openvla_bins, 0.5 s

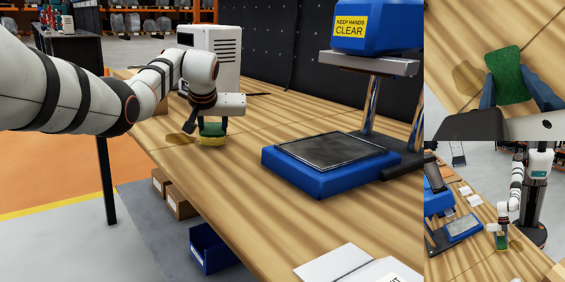R -21 -31 838, 1 59 81, 100 2 -2, 46. Camera 1175, 1 -93 -37

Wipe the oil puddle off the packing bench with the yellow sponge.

124 134 132 128 128 128 120
